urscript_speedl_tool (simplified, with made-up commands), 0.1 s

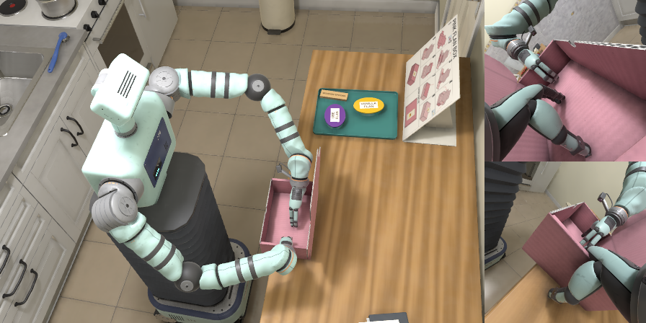R -61 1579 729, 1 100 0, 19 0 98, 39, tips 13 12 104, 20 64 105, 3 64 105. L -21 1581 887, 0 100 -2, 18 2 98, 81, tips 13 10 103, 18 -89 104, 3 -90 105. Base. Camera 2454, -11 81 58, 99 13 0

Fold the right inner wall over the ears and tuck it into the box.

right: speedl(in_tool([0.000, 0.000, 0.000, 0.00, 0.00, 0.00]), a=5)
right: rq_move(121)
right: set_thumb([0.000, 0.000, 0.000])
right: set_index([-0.012, -0.002, 0.000])
right: set_middle([0.000, 0.000, 0.000])
left: speedl(in_tool([0.000, 0.000, 0.000, 0.00, 0.00, 0.00]), a=5)
left: rq_move(27)
left: set_thumb([0.000, 0.000, 0.000])
left: set_index([0.000, 0.000, 0.000])
left: set_middle([0.002, 0.011, 0.001])
set_base([0.000, 0.000, 0.00])
